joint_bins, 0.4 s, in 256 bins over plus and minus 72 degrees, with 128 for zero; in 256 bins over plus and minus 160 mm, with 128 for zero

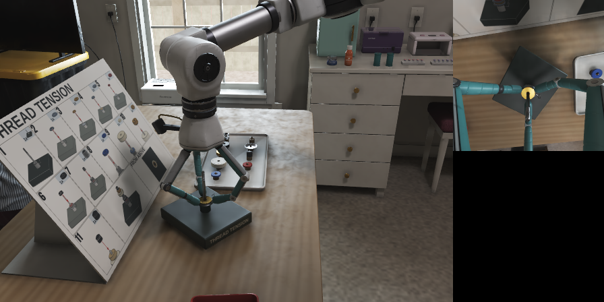R joints 74 24 -92 72 -102 77 -11, 570 -43 26, 0 0 -100, -48 -88 0, 29, tips 0 -21 166, 18 9 167, -19 10 167. Torso joints 470. Base. Camera 300 582 494, 30 -84 -45, -95 -32 -3

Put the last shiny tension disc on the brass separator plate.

129 128 128 129 128 129 128 56 128 127 129 128 129 128 128 128 129 128 128 128 128
